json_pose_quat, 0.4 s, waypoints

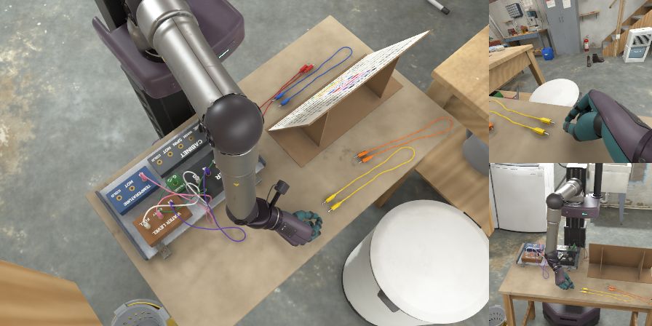R 546 61 24, 0 71 -70, 100 -3 -3, 0, tips 15 40 124, 16 53 126, 6 44 74, -10 40 66, -21 39 60. Base. Camera 696 -234 1149, -33 21 -92, 63 77 -5
{"arm": {"position": [0.546, 0.061, 0.024], "rotation": [0.278, -0.666, -0.640, -0.265], "gripper": 0.000, "thumb": [0.015, 0.040, 0.124], "index": [0.016, 0.053, 0.126], "middle": [0.006, 0.044, 0.074], "ring": [-0.010, 0.040, 0.066], "little": [-0.021, 0.039, 0.060]}, "base": [0.000, 0.000, 0.000]}

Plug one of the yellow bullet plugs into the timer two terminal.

{"arm": {"rotation": [0.276, -0.667, -0.639, -0.267], "gripper": 0.011, "thumb": [0.015, 0.029, 0.124], "index": [0.015, 0.065, 0.126], "middle": [0.007, 0.044, 0.075]}, "base": [-0.001, 0.000, 0.000]}
